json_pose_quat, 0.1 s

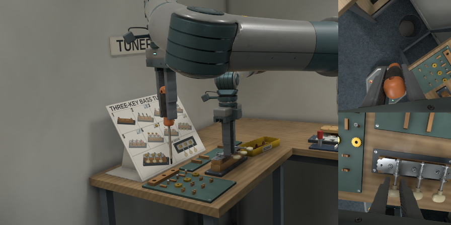R 489 -68 78, 0 0 -100, -16 -99 0, 22. L 502 350 300, -1 0 -100, 80 -59 0, 33. Base. Camera 67 1153 475, 47 -86 -19, -88 -46 -6
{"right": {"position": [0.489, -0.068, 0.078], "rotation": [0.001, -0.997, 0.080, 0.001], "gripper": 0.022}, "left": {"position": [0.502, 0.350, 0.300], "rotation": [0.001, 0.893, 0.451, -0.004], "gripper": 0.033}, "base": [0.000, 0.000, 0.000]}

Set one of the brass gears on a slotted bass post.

{"right": {"position": [0.510, -0.045, 0.094], "rotation": [0.001, -0.976, 0.218, 0.002], "gripper": 0.034}, "left": {"gripper": 0.023}}
